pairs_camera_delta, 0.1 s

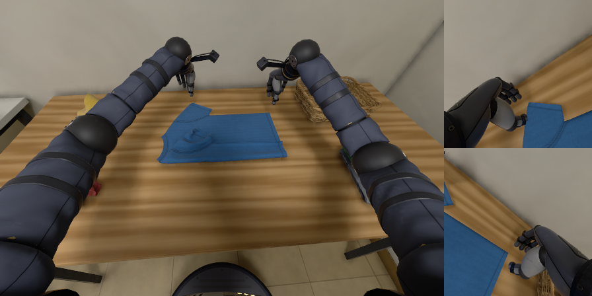R 191 -192 679, 0 65 76, -7 -76 65, 35, tips 15 22 124, 21 72 125, 4 72 126, -13 73 122, -28 75 109. L -123 -236 715, -2 59 81, 13 80 -58, 35, tips 15 -22 124, 21 -72 126, 4 -72 125, -12 -73 122, -28 -75 109. Base. Head 0 50. Camera 498, 0 -64 -76

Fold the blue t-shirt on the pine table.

R: position x=+0 y=+1 z=+5 grip=+1 thumb thumb_x=+0 thumb_y=+0 thumb_z=+0 index index_x=+0 index_y=+0 index_z=+0 middle middle_x=+0 middle_y=+0 middle_z=+0 ring ring_x=+0 ring_y=+0 ring_z=+0 little little_x=+0 little_y=-1 little_z=+0 | L: position x=-1 y=+0 z=+5 rotation rx=-0.3 ry=+1.0 rz=+1.1 grip=+1 thumb thumb_x=+0 thumb_y=+0 thumb_z=+0 index index_x=+0 index_y=+0 index_z=+0 middle middle_x=+0 middle_y=+0 middle_z=+0 ring ring_x=+0 ring_y=+0 ring_z=+0 little little_x=+0 little_y=+1 little_z=+0 | base forward=+0 left=+0 turn_left=+0.0
